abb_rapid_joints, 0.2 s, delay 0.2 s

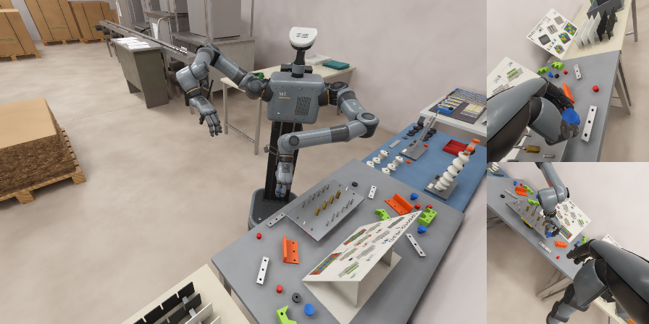R joints 39 126 -31 111 151 -63 -50, 457 -380 405, 0 1 -100, 58 82 1, 96, tips 17 -13 122, 29 106 123, 6 107 125, -18 107 121. L joints 78 35 -75 92 -132 78 -97, 566 -41 172, -1 -2 -100, -99 -11 1, 22, tips 17 -27 123, 25 -67 124, 6 -65 124, -14 -43 57. Torso joints 730. Base. Camera 1325 -107 898, -79 -11 -61, -15 99 2
T_ROB_R: MoveAbsJ [39.3,125.7,-31.4,111.4,151.2,-63.5,-50.0], vmax, fine, tool0;
T_ROB_R: g_MoveTo 96.0;
T_ROB_R: Set_thumb [16.9,-12.7,121.9];
T_ROB_R: Set_index [29.1,106.0,123.5];
T_ROB_R: Set_middle [5.6,106.9,124.6];
T_ROB_R: Set_ring [-18.0,106.8,121.1];
T_ROB_L: MoveAbsJ [78.3,35.2,-75.4,91.5,-131.7,77.6,-96.6], vmax, fine, tool0;
T_ROB_L: g_MoveTo 22.5;
T_ROB_L: Set_thumb [16.9,-26.6,123.4];
T_ROB_L: Set_index [25.3,-66.7,124.4];
T_ROB_L: Set_middle [5.6,-64.6,124.3];
T_ROB_L: Set_ring [-13.6,-43.0,56.8];
Set_torso [730.4];
Set_base [0.0,0.0,0.0];

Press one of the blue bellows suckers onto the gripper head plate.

T_ROB_R: MoveAbsJ [38.8,124.6,-30.9,110.8,150.2,-63.6,-49.5], vmax, fine, tool0;
T_ROB_R: Set_thumb [16.8,-12.6,122.0];
T_ROB_R: Set_index [29.1,105.9,123.5];
T_ROB_L: MoveAbsJ [78.2,34.9,-75.4,90.7,-131.7,77.3,-96.9], vmax, fine, tool0;
T_ROB_L: g_MoveTo 7.4;
T_ROB_L: Set_thumb [19.6,-47.8,116.9];
T_ROB_L: Set_index [24.4,-55.3,121.3];
T_ROB_L: Set_middle [5.6,-53.2,119.4];
T_ROB_L: Set_ring [-13.5,-43.1,56.8];
Set_base [0.4,0.0,0.2];
